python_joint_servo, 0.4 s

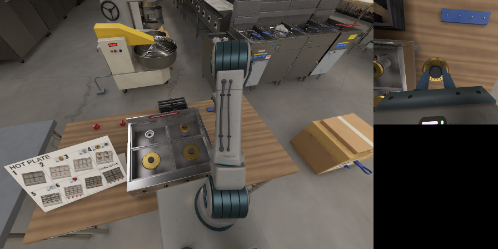R joints 13 41 -15 95 15 46 -43, 564 -218 214, 1 1 -100, 14 -99 -1, 31. Torso joints 604. Base. Head -14 52. Camera -3 132 848, 60 -15 -78, -24 -97 0
arm.servo_j([0.228, 0.720, -0.262, 1.655, 0.254, 0.796, -0.747])
arm.gripper.move(0.031)
torso.move(0.604)
base.move(0.000, 0.000, 0.000)
head.move(-0.244, 0.902)

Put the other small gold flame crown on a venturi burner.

arm.servo_j([0.066, 0.628, -0.177, 1.832, 0.176, 0.693, -0.791])
arm.gripper.move(0.021)
head.move(-0.246, 0.902)
